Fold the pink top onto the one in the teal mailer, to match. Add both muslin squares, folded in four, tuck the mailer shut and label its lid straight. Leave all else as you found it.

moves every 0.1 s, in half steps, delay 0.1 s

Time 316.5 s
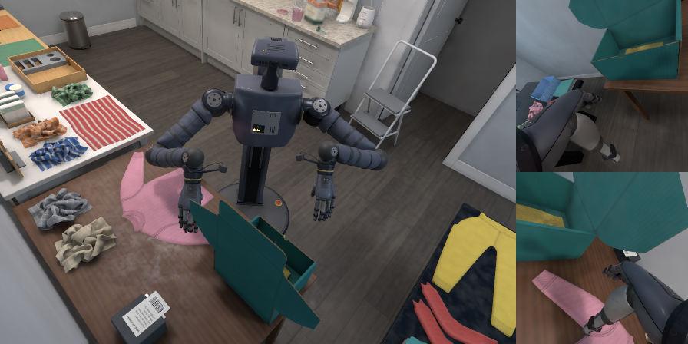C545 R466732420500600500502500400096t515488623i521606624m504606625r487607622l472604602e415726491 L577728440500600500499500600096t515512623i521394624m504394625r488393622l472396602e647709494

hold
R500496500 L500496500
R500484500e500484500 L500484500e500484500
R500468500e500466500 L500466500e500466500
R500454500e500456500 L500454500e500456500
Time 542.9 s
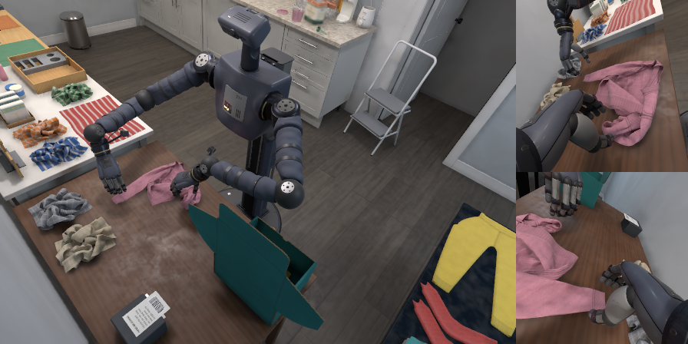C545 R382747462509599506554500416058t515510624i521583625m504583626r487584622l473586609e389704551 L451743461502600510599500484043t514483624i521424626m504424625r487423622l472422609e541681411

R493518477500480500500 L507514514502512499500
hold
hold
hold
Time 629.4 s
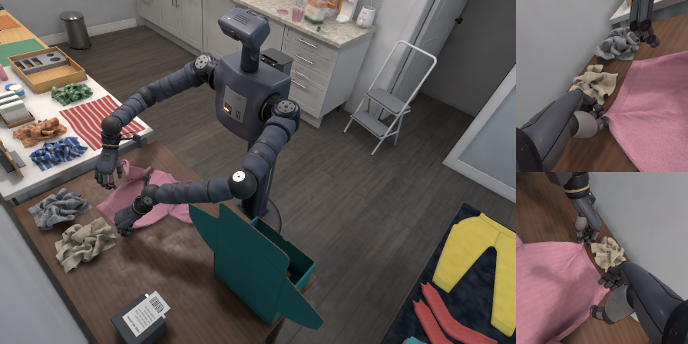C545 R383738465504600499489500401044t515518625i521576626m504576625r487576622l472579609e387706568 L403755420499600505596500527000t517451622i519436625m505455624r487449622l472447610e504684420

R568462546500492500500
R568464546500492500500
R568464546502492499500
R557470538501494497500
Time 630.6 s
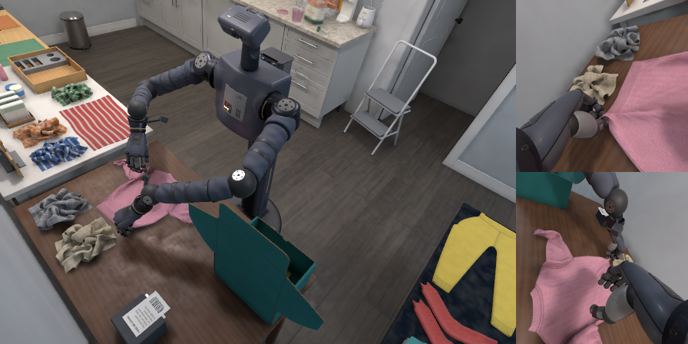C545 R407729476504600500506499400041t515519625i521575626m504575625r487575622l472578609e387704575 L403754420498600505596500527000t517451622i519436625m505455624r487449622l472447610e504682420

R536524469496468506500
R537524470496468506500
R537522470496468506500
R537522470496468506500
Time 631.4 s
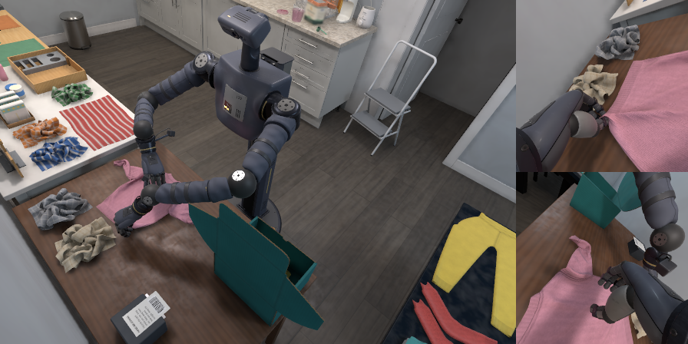C545 R424740462494600494557498418040t515520625i521574625m504574625r487575622l472577609e392709557 L403755420499600505596500527000t517451622i519436625m505455624r487449622l472447610e504683420

R537522470496468506500
R537524470496468506500
R537524470496468506500
R533522472496470504500
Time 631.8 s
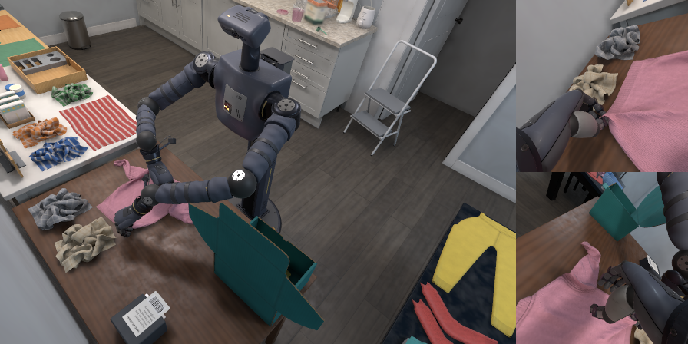C545 R431746455492599490575500434040t515520625i521574625m504574625r487575622l472577609e395711547 L403755420499600505596500527000t517451622i519436625m505455624r487449622l472447610e504683420

R521512483497482504500
R506504495498494501500
R500500500
hold
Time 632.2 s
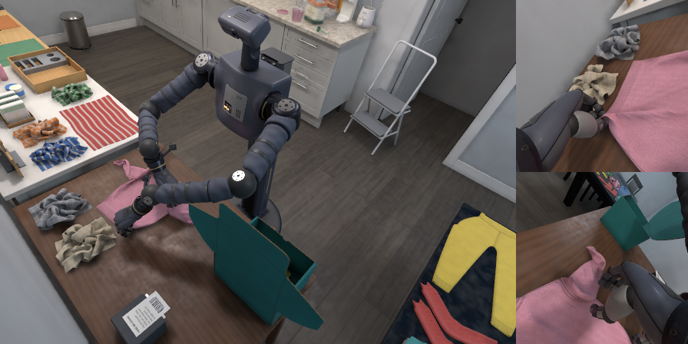C545 R435748452491599487582500443040t515520625i521574625m504574625r487575622l472577609e397711544 L403755420499600505596500527000t517451622i519436625m505455624r487449622l472447610e504683420

R500502500
R501522497502500499500
R504542496504500498500
R504552496504500498500
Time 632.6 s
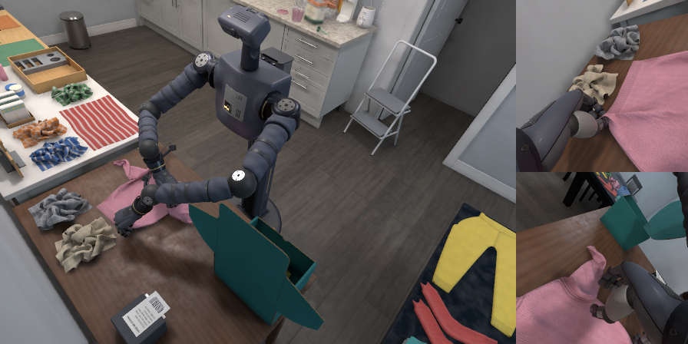C545 R435751451492599488582500443040t515520625i521574625m504574625r487575622l472577609e398713544 L403755420499600505596500527000t517451622i519436625m505455624r487449622l472447610e504683420

R504550496504502498500
R503530496
hold
hold
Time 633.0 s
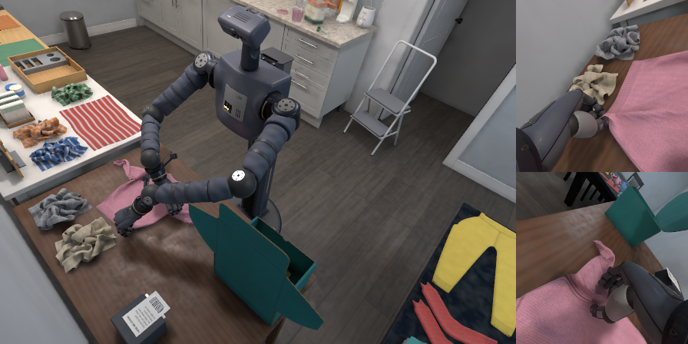C545 R436759450492599490581500442040t515520625i521574625m504574625r487575622l472577609e400715543 L403755420499600505596500527000t517451622i519436625m505455624r487449622l472447610e504683420

hold
hold
R500502500
R500504500
hold
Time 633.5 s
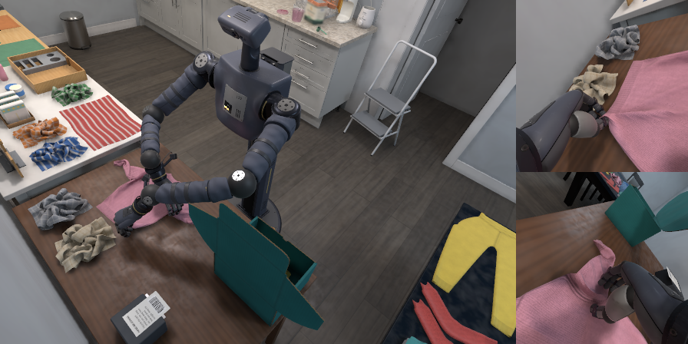C545 R436760450492599490581500442040t515520625i521574625m504574625r487575622l472577609e400715543 L403755420499600505596500527000t517451622i519436625m505455624r487449622l472447610e504683420

hold
R500502500
R500504500
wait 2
Rt500505500i500495500m500495500r500494500l500494500
hold
R500504500t500505500i500495500m500495500r500494500l500494500
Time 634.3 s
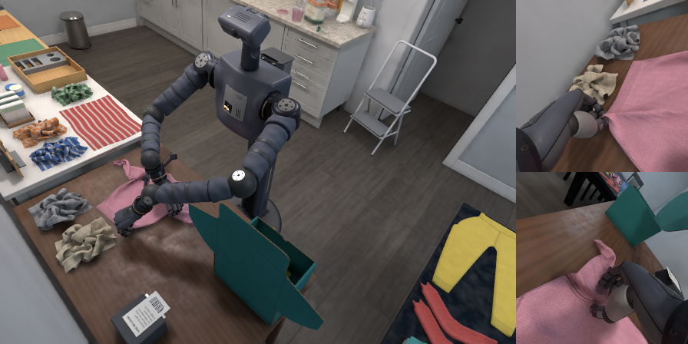C545 R436760450493599490581500442038t515520625i521573626m504573625r487573622l472576609e400715543 L403755420499600505596500527000t517451622i519436625m505455624r487449622l472447610e504683420

Rt500505500i500494500m500495500r500494500l500495500
Rt500506500m500495500r500494500l500495500
R498506501i500494500m500495500r500494500l500495500
Rt500506500i500494500m500495500r500494500l501495500
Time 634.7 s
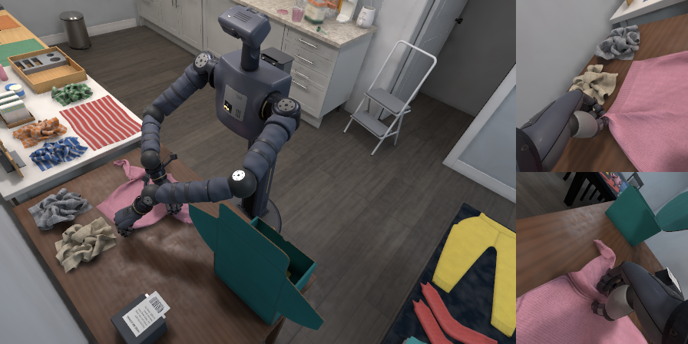C545 R436760450493599490581500442024t515527625i521566626m504566625r487564622l472567609e400715543 L403755420499600505596500527000t517451622i519436625m505455624r487449622l472447610e504683420

Rt500506500i500494500m500495500r500494500l501495500
Rt500506500i500494500m500495500r500494500l500495500
Rt500507500i500494500m500495500r500494499l500496500
Rt500507500i500493500m500495500r500494499l500496500
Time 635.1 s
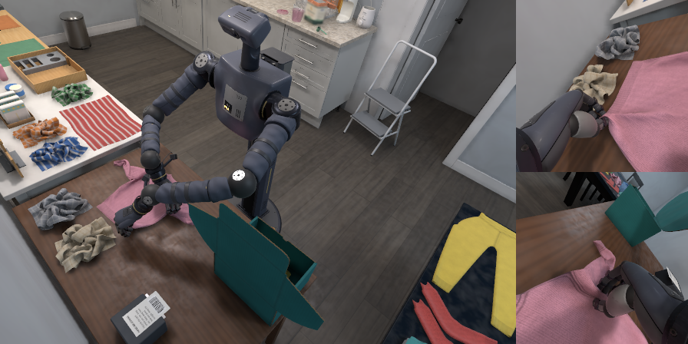C545 R436760450493599490581500442014t515532625i521560626m504560625r487558622l473562609e400715543 L403755420499600505596500527000t517451622i519436625m505455624r487449622l472447610e504683420

Rt500508499i500493499m500495499r500494500l500496500
R498504501t501508499i500493499m500494500r500495500l500496500
Rt501509499i500493499m500495500r500495500l500496500
R500506500t501504499m500495500l500495500
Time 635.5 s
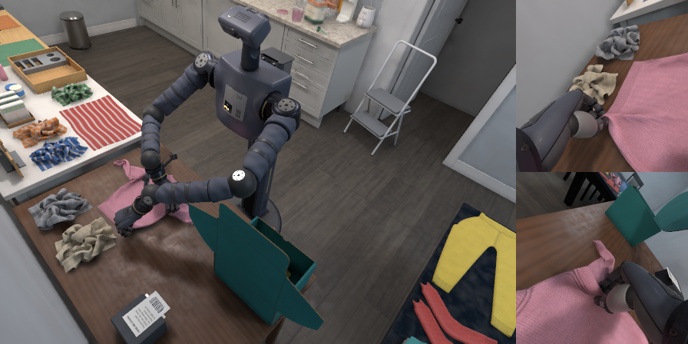C545 R436760450493599490581500442002t514537625i521554626m504554626r487550622l472556609e400715543 L403755420499600505596500527000t517451622i519436625m505455624r487449622l472447610e504683420

Ri500498499m500493499l500495500
R499506503t501513496i500492497m500496498l500495500
Rt503530488i499485494m501493496
Rt506544477i498478489m501489493
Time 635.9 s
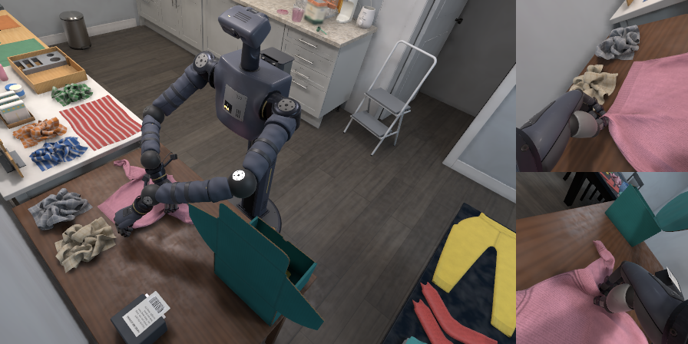C545 R436760450492599490582500442001t514536626i521551626m503551627r487547622l472551609e400715543 L403755420499600505596500527000t517451622i519436625m505455624r487449622l472447610e504683420

R498504501t507549472i496475487m502487492
hold
Rt507546473m502487493
hold
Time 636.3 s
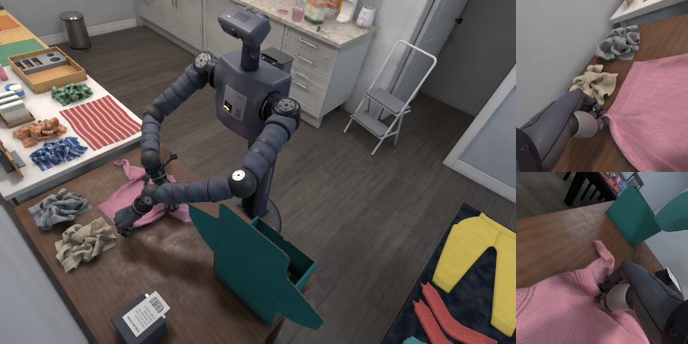C545 R436760450492599490581500442000t515539625i522552626m508552626r487547622l472549609e400715543 L403755420499600505596500527000t517451622i519436625m505455624r487449622l472447610e504683420

hold
hold
R500506500
hold
hold
hold
hold
R501504502
hold
R500506500
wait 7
R497492504500504500500 L496496502500502500500
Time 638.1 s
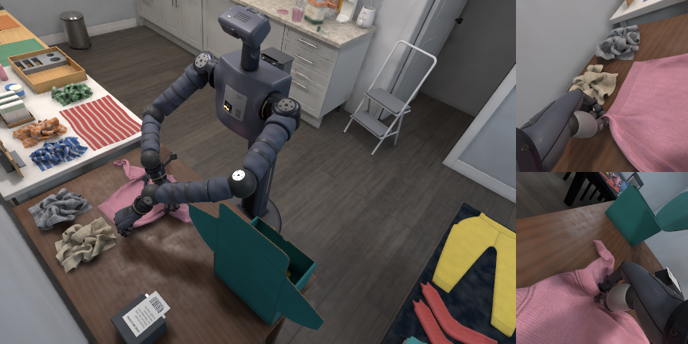C545 R436760450492599490581500442000t515539625i522552626m508552626r487547622l472549609e400715543 L403755420499600505596500527000t517451622i519436625m505455624r487449622l472447610e504683420

R496480509500508500500 L493494504500504500500
R492474511498510501500 L492492506500504500500
R490472512498512501500 L491490509500504500500
R484476517498514501500 L487490513500508500500
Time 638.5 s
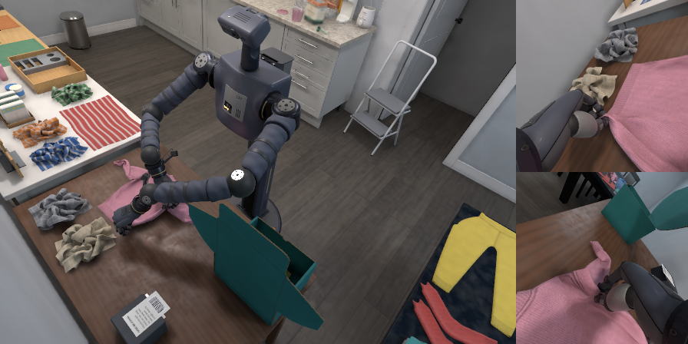C545 R434755452491599490577500436000t515539625i522552626m508552626r487547622l472549609e398714546 L401753421499600505597500525000t517451622i519436625m505455624r487449622l472447610e502682421

R478480522498516501500 L481492516500512500500
R473484527498518501500 L479492517500514500500
R474486524498518501500 L481494516500514500500
R485490514 L488496513
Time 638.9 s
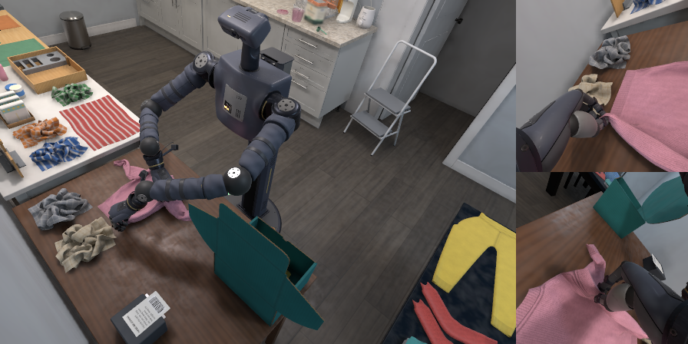C545 R429751457490599490569500428000t515539625i522552626m508552626r487547622l472549609e396714552 L398751424499600505599500516000t517451622i519436625m505455624r487449622l472447610e500682422

R496496504501504502500
hold
R502500499500500500500
hold
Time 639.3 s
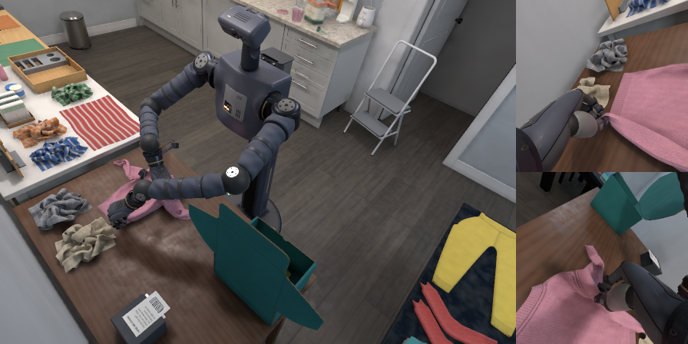C545 R428751458489599490567500426000t515539625i522552626m508552626r487547622l472549609e395713555 L397751425499600506599500514000t517451622i519436625m505455624r487449622l472447610e498682423

hold
hold
hold
R489504510500508500500 L494504505498506501500
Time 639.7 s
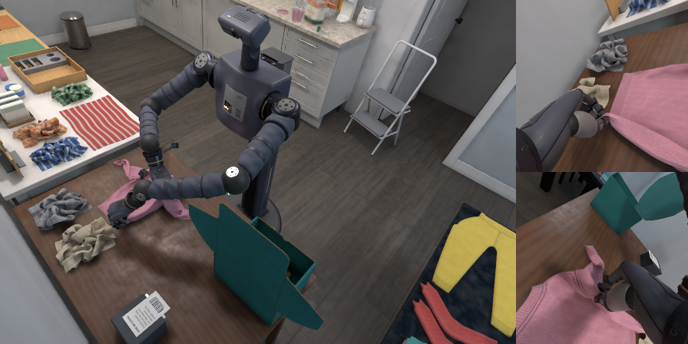C545 R428751458489599490567500426000t515539625i522552626m508552626r487547622l472549609e395713555 L397751425499600506599500514000t517451622i519436625m505455624r487449622l472447610e498682423

R478508522500516500500 L487510513498512501500
R471510528498518501500 L480512519500512500500
R474510524498518501500 L480510519500512500500
R480514519500514500500 L487512513500510500500
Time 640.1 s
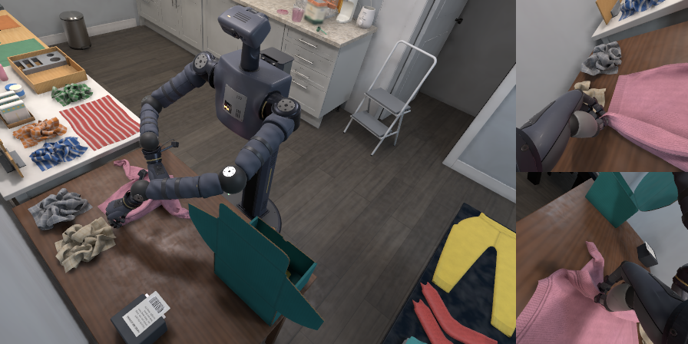C545 R423753463487599491557500418000t515539625i522552626m508552626r487547622l472549609e394714562 L393753428500600505600500506000t517451622i519436625m505456624r487449622l472447610e495685426

R486516512500510500500 L491514509500508500500
R489520510500510500500 L490516507500506500500
R489518510501510502500 L491516509500506500500
R495510507 L494510505
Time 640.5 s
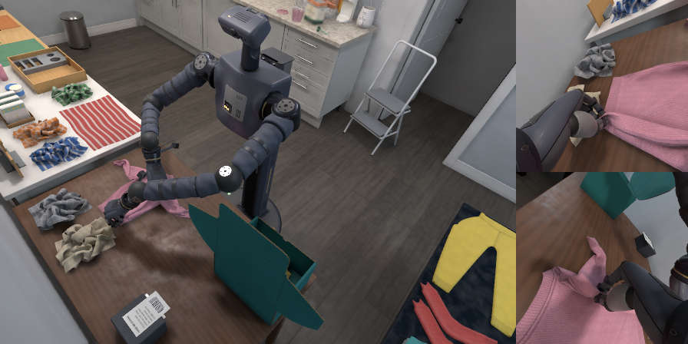C545 R420756465487599492551500414000t514539625i522552626m508553626r487547622l472549609e395715565 L391756430500600505600500501000t518451622i519436625m505456623r487449622l472447610e492687428

hold
R500500500
hold
R500500500499500498500
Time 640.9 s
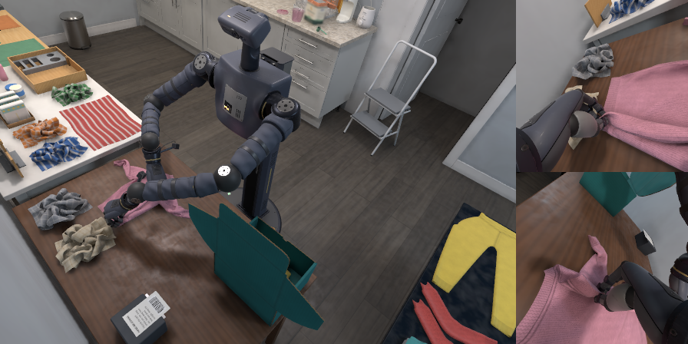C545 R420757466486599492550500413000t515539625i522552626m508553626r487547622l472549609e395715567 L391757430500600505600500500000t518451622i519436625m505456623r487449622l472447610e491688430

R504494496490498494500 L504494500495498494500
R511486490480496488500 L510486497487494487500
R514482488474496484500 L512480494483492484500e487460496
R512484489473496482500 L512480494485490483500e487462500
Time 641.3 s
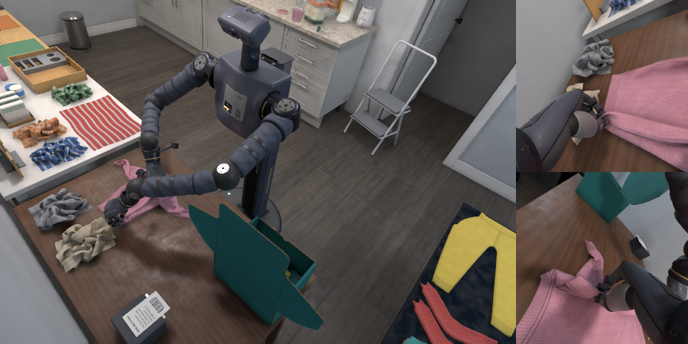C545 R422755464493598482551489415000t515539625i522552626m508553626r487547622l472549609e395716569 L392755430506600499600494503000t518451622i519436625m505456623r487449622l472447610e491685429

R507492492473496482500 L509490495485492483500e482472509
R504504496474496484500 L504502500484494486500
R502512499477498485500 L503508501484494486500
R501512502477498485500 L503510501483494484500
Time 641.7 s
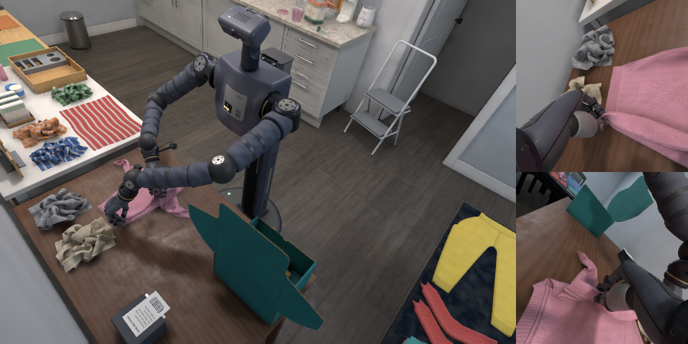C545 R424754462507592462550464422000t514539625i522552626m508553626r487547622l472549609e398718577 L395754428519597487598482511000t518451622i519436625m505457623r487449622l472447610e485679432

R501512502477496485500 L502510499483494484500
R500512500477496485500 L501510502486494485500
R499508498484498490500 L500506500491496491500
R502504499494500496500
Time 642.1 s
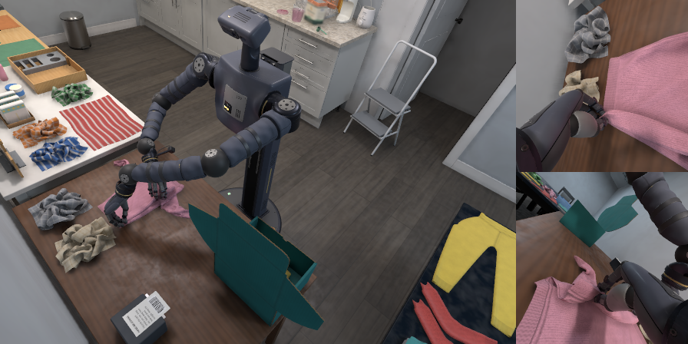C545 R424756462516584448547447430000t514539625i522552626m508553626r487547622l472549609e402722581 L395756428529593478595474517000t518451622i519436625m505457623r487449622l472447610e480679437

R502500499 L504500498497500499500
hold
L500500500
hold
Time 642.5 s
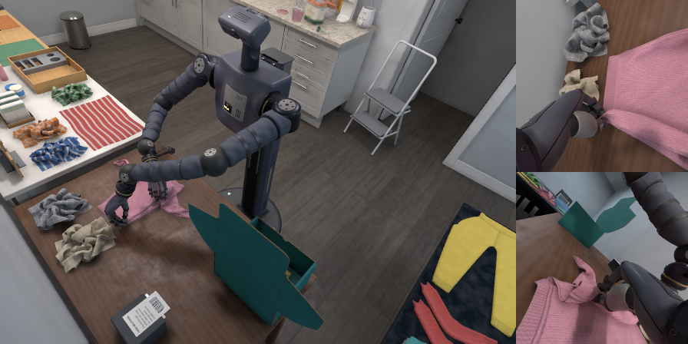C545 R424756461516584448547447430000t514539625i522552626m508553626r487547622l472549609e402722581 L395756428530593477595474518000t518451622i519436625m505457623r487449622l472447610e480678437

hold
hold
Lt503470481i501521493m500504497r500499500l500499500
Lt500487492i501513496m500495500r500494500l500494500
Lt498511500i501503499m500484502r501492499l500491500
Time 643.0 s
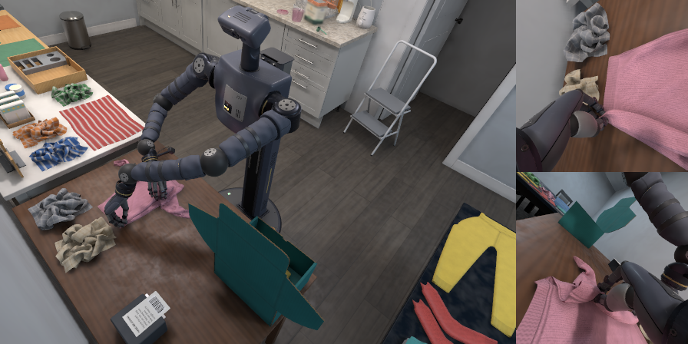C545 R424756461516584448547447430000t514539625i522552626m508553626r487547622l472549609e402722581 L395756428530593477595474517000t518449622i521435625m504457622r487448622l472446610e480679437

Lt497523503i500499500m500479503r500488500l500490500
Lt497524503m500480503r500490500
Li500497501m500485502r500493501l500493500
Lt499505500m501489501
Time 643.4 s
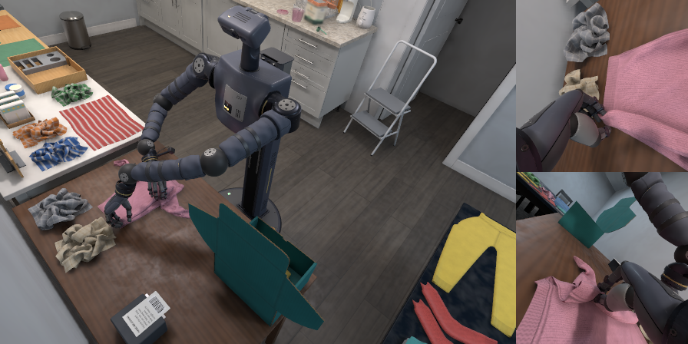C545 R424756461516584448547447430000t514539625i522552626m508553626r487547622l472549609e402722581 L395756428530593477595474517024t515473624i521433626m504434625r487435622l472435610e480679437

hold
Lt500498500r500499500
Lm500499500
Lm500502500
Li500501500m499503500
Lm500504500
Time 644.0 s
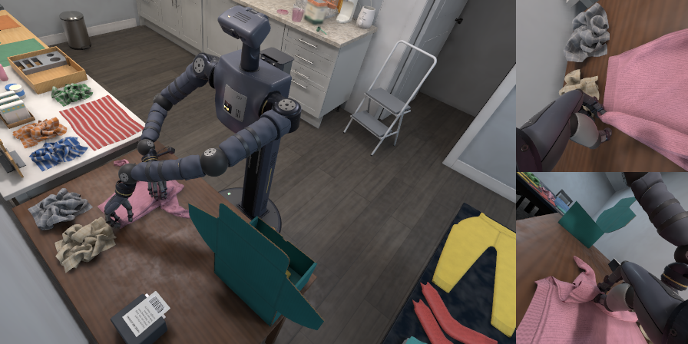C545 R424756461516584448547447430000t514539625i522552626m508553626r487547622l472549609e402722581 L395756428530593477595474517025t515472624i521434626m504429625r488434622l472432610e480679437

Lm500504500
Lm500504500
hold
Lm500503499
R502500499 L500490500504500504500t500508500i500491499m500494499r500492500l500492500
R502498499504500503500 L501470502513500512500t500515500i500482499m500484499r500486500l500485500
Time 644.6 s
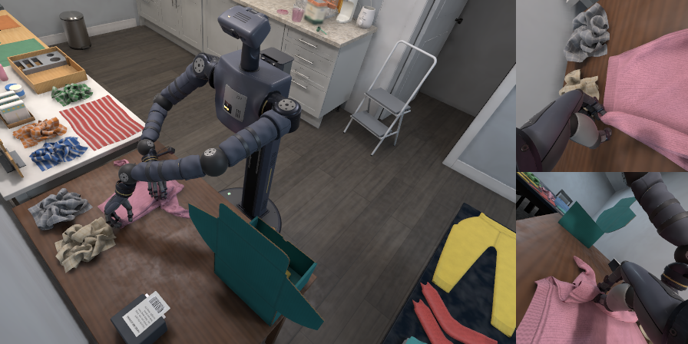C545 R424756461516584448547447430000t514539625i522552626m508553626r487547622l472549609e402722581 L395756428529593477595474517023t515472624i521435626m504434625r488433622l472432610e480678437

R504498498507500505500 L504454503518500518500t500513500i499481499m500482500r500488500l500488499
R504498498508500507500 L504448503520500521500i499485499m500486499r500493500l500493499e546476454
R504498498510500506500 L520454504518500518500i499492499e554478452
R502500499513500507500 L550466506513504512500m500497500e569480445
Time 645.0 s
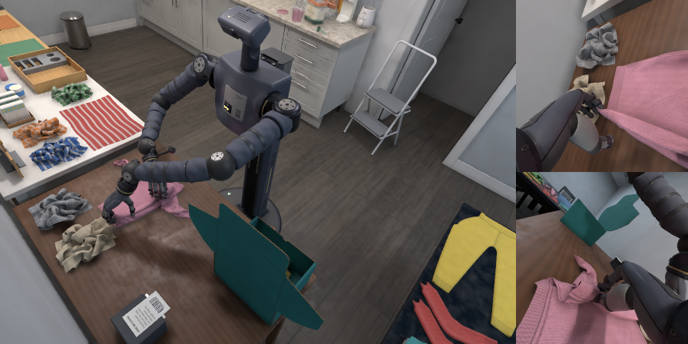C545 R424756461513587452549452427000t514539625i522552626m508553626r487547622l472549609e399720579 L396747429517598489598485515057t515486624i521414624m504415624r488420622l472418609e490674427

R502500499513500507500e484486486 L579478510509508509500i500500501m501500500e585482442
R504500498511500508500 L589480509508508507500i500502501m501502501
R503498496512500510500 L589478509509508504500i500504501m501504501
R502498499513500509500 L588480510509508504500i500505500m500505500
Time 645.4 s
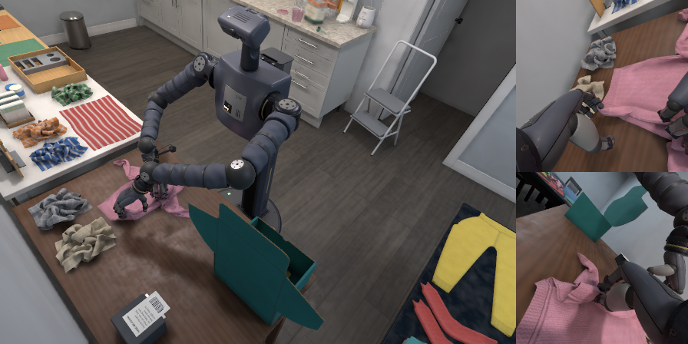C545 R425756461508591460552462423000t514539625i522552626m508553626r487547622l472549609e397717576 L412741431509599495599491509058t515487624i521413625m504414625r488420622l472417609e509670415

R502498499513500509500 L586482510507508505500i500505500m500505500
R501500497513500509500 L586482510507508505500i500504500m500504500
R503500496513500509500 L586480510507508505500e588486483
R501500497513500509500 L588480510507508505500i500502500
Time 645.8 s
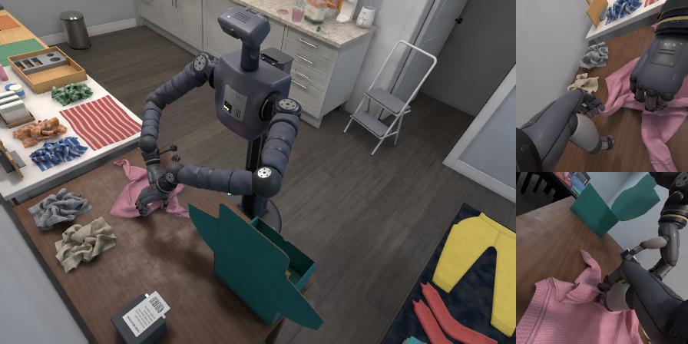C545 R425756461502595470554474420000t515539625i522552626m508553626r487547622l472549609e396716571 L430737433505600500600495502052t515487624i521419625m504420625r488420622l472417609e529668410

R502498499512500510500 L586480510507508505500
R502500499512500510500 L586482510508506503500
R502500499510500506500 L570484510506506504500
L536492504i500501501
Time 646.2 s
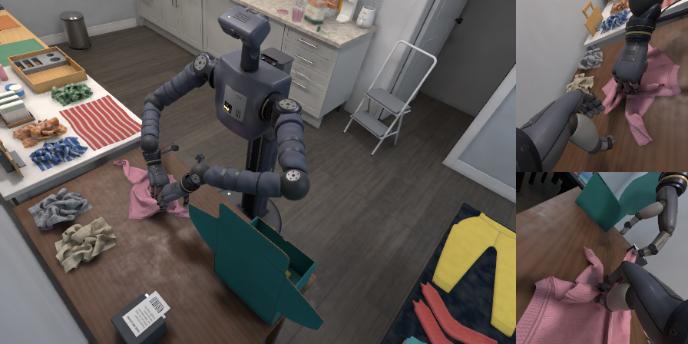C545 R425756461495598478555485418000t514539625i522552626m508553626r487547622l472549609e395716567 L449733436501600505600499497051t515487624i521420625m504420625r488420622l472417609e549667409

hold
hold
Li500499500
hold
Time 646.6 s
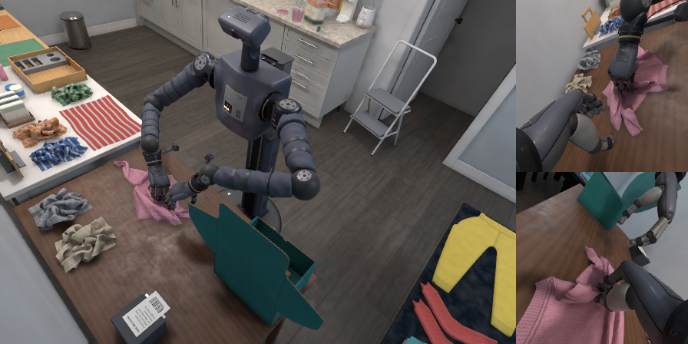C545 R425756461495598480555486418000t514539625i522552626m508553626r487547622l472549609e395716567 L451732436500600506600500496051t515487624i521421626m504420625r488420622l472417609e550667409

hold
R502500499
hold
hold
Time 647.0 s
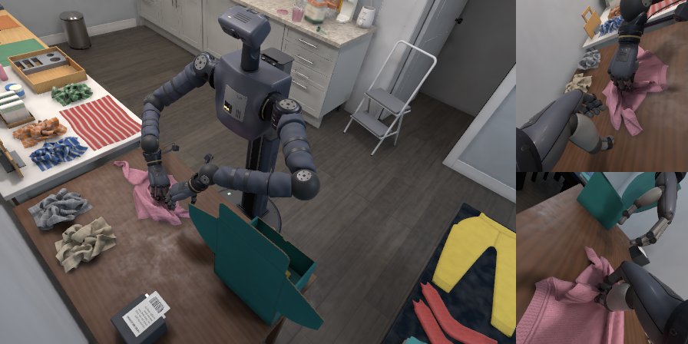C545 R425756461495598479555485418000t514539625i522552626m508553626r487547622l472549609e395716567 L451732436500600506600500496052t515487624i521419626m504420625r488420622l472417609e550667409

hold
Ri496474487
Rt505534483i497483492m497492495r500506501l499505501
Rt502506496i499504499m497508499r499515501l498514502
Rt501483499i499519500m498519500r500525501l500525500
Rt501476500i499521500m499517500r500518500
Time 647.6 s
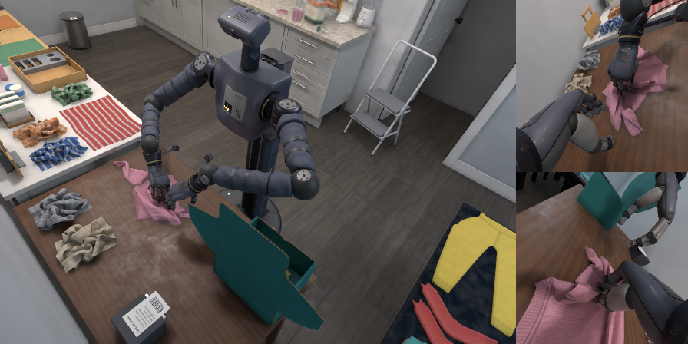C545 R425756461495598479555486418000t514541625i523553626m505555626r487553622l471555610e395716567 L451732436500600506600500496052t515487624i521419626m504420625r488420622l472417609e550667409

Rt501474500i498521498m499516499r501509499l501512499
Rt500489500i499509499m499508500r501507499l501506499
Rt500498500m499504500
Ri500499500r500504500
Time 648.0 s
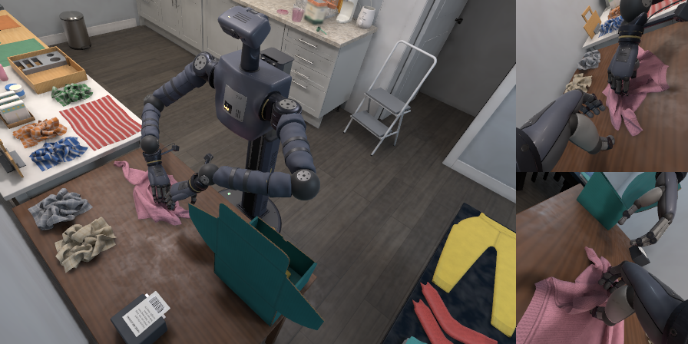C545 R425756461495598479555486418044t515516624i521576625m504575625r487572622l472575610e395716567 L451732436500600506600500496052t515487624i521419626m504420625r488420622l472417609e550667409

Ri500499500
hold
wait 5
R499488503504500500500
R499478503507500501500
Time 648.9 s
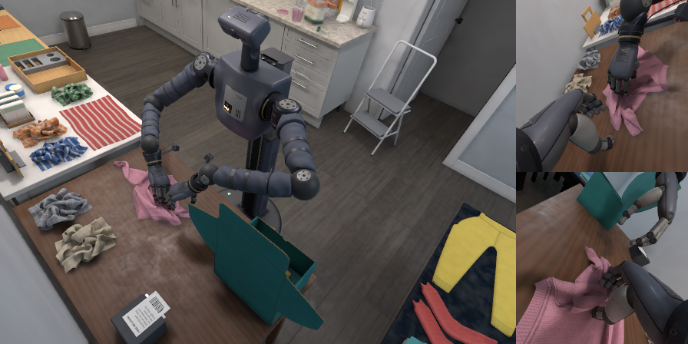C545 R425756461495598480555486418043t516518624i521575625m504576625r487576622l472577609e395715566 L451732436500600506600500496052t515487624i521419626m504420625r488420622l472417609e550667409

R498472501507500501500
R498472501509500500500
R498472501509500500500
R498476501507500501500
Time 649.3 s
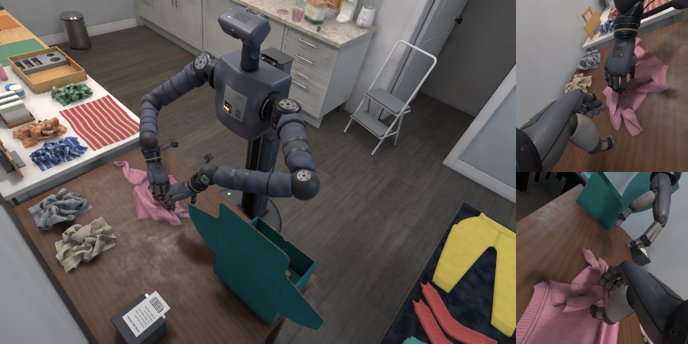C545 R424750462495599486555491417043t516518624i521575625m504576625r487576622l472577609e393712563 L451732436500600506600500496052t515487624i521419626m504420625r488420622l472417609e550667409

R498486501504500500500
hold
hold
hold
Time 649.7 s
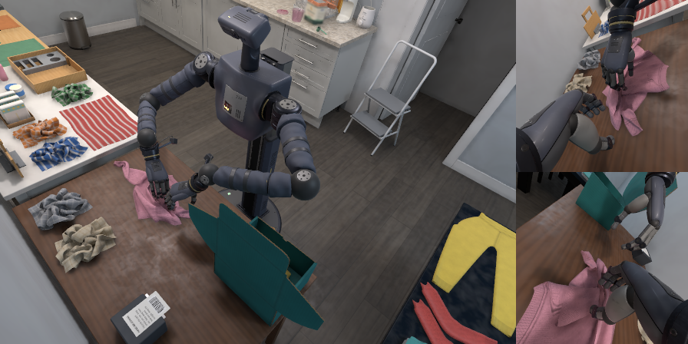C545 R424748462495599489555494417043t516518624i521575625m504576625r487576622l472577609e392711562 L451732436500600506600500496052t515487624i521419626m504420625r488420622l472417609e550667409

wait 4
R469484491503514496500t499498500i500502500m500502500r500503500l500503500
R436470485505528493500
R425462484507536492500
R425464484508536494500t500499500
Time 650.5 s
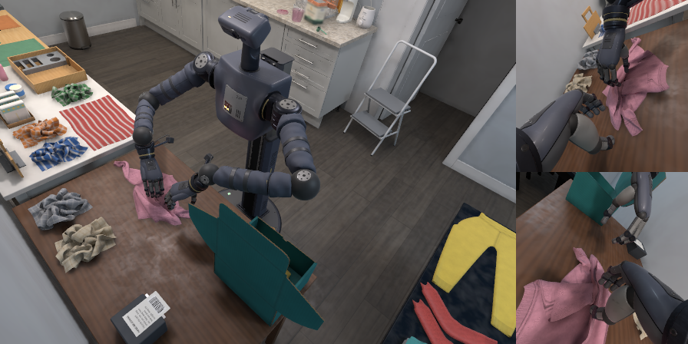C545 R418745460496600491546494412045t515517624i521577625m504577625r487578622l472579609e391710561 L451732436500600506600500496052t515487624i521419626m504420625r488420622l472417609e550667409

R427462483508536494500
R428462482507534492500
R427464483505534493500
R432466485506532495500
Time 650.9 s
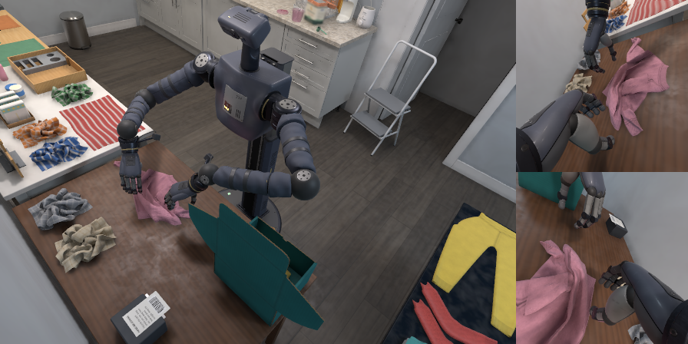C545 R400736456502600498518498402047t515516624i521577625m504577625r487578622l472580609e388704558 L451732436500600506600500496052t515487624i521419626m504420625r488420622l472417609e550667409

R458478492505520497500
R486492498502508499500
hold
hold
